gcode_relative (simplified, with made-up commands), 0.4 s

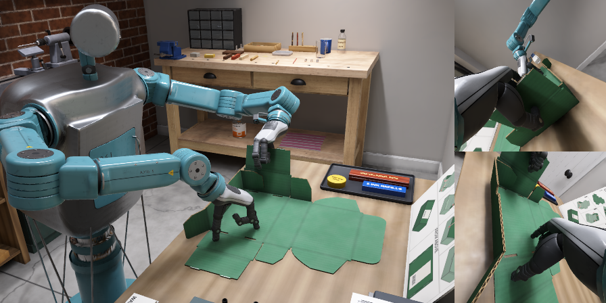R 584 -103 16, 1 0 -100, 67 75 0, 61, tips 15 -5 125, 15 99 126, 6 43 75. L 578 90 80, 9 -37 -92, 2 93 -37, 28, tips 16 -17 107, 16 -76 108, 6 -44 75. Base. Camera 922 -822 563, -40 82 -40, 90 43 -4

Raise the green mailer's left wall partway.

T1 G91 G1 X-1.9 Y-4.9 Z52.5 A0.0 B0.0 C0.0 S65.5
T1 M100 (thumb) 0.1 -1.3 -0.4
T1 M100 (index) -0.6 1.0 0.1
T2 G91 G1 X-1.3 Y41.2 Z51.9 A1.3 B-0.1 C0.3 S27.2
